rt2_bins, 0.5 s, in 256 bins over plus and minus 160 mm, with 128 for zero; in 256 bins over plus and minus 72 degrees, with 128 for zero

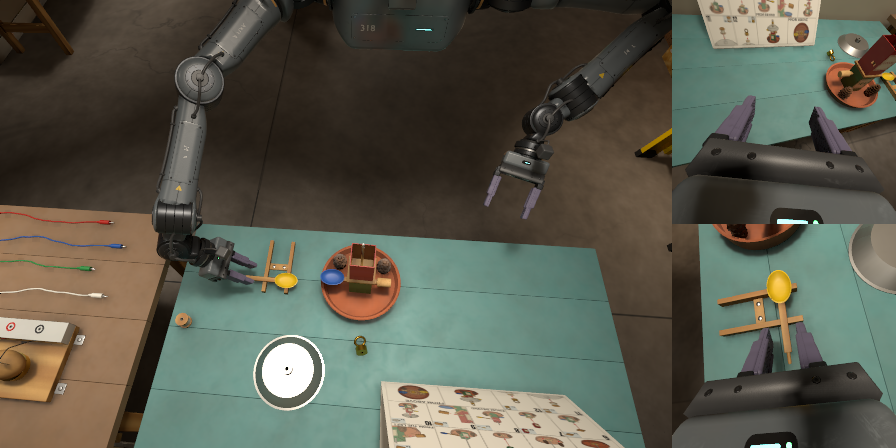R 605 -341 55, 1 64 -77, 100 -1 0, 34. L 452 276 197, 77 -28 -57, -34 -94 0, 76. Base. Camera 953 -59 995, -47 -7 -88, -9 100 -3

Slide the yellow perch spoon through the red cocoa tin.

0 128 137 103 128 128 127 163 128 128 128 128 128 128 48 128 128 128
